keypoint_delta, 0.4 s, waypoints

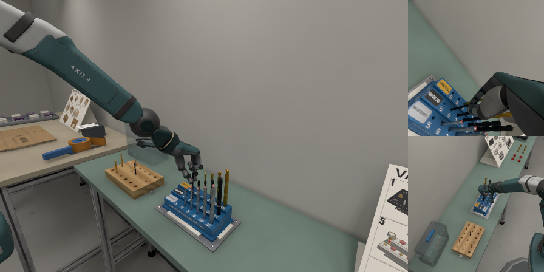R -27 331 544, 23 96 -14, 73 -8 68, 0, tips 15 38 124, 16 54 126, 7 44 68. Base. Camera 460, 1 33 94, 100 -2 0

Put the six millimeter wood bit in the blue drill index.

R499519500499501500499501500t500504499i500496499m500500499 B500500500
